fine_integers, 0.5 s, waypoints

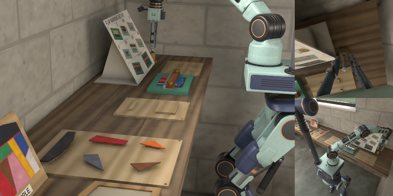R 547 -399 93, 5 1 -100, -2 -100 -1, 32. Base. Camera 213 1910 525, 15 -94 -30, -99 -16 2
54747,-39874,9335,-31272,362,-734,3184,0,0,0

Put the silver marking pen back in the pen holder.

50482,-39711,12397,-31244,362,-622,5912,-11,11,0
